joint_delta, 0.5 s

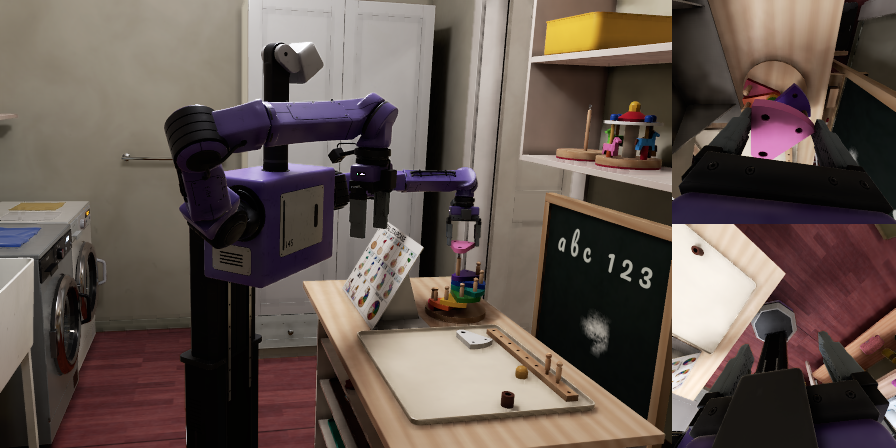R joints 151 48 61 114 -10 -114 95, 385 -175 1258, 0 0 -100, 0 -100 0, 94. L joints 104 96 77 54 -46 -112 -68, 316 753 1032, 8 -15 -99, 89 46 1, 82. Torso joints 831. Base. Camera 865 -1234 1505, -45 87 -21, 88 47 3

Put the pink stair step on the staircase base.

R500500500500500500500500 L489499471498503543467490 B500500500
